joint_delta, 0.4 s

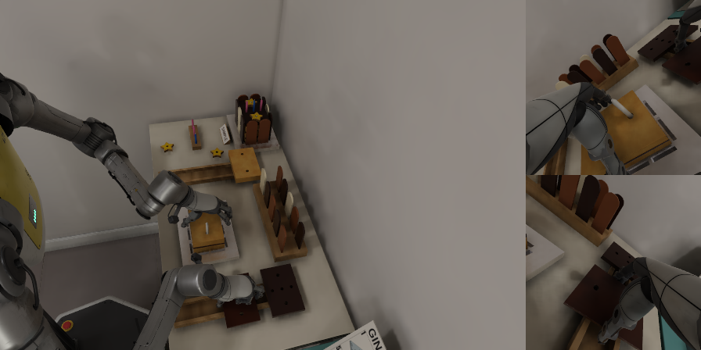R joints 7 33 -45 109 -6 -72 65, 519 -224 28, 0 0 -100, 98 -18 0, 97, tips 9 -5 134, 26 109 136, 7 107 136, -11 44 66. L joints 28 25 -67 109 1 -79 67, 523 26 70, 0 2 -100, -98 20 1, 104, tips 7 25 126, 25 -116 133, 6 -117 133, -11 -117 129. Torso joints 928. Base. Camera 314 -623 1105, 34 56 -75, 90 -44 8

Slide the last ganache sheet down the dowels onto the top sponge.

R500500500500500500500483t499506501i500496501m500498500r500502496 Lt500496501i501498499m500499499r500499499 B500500500
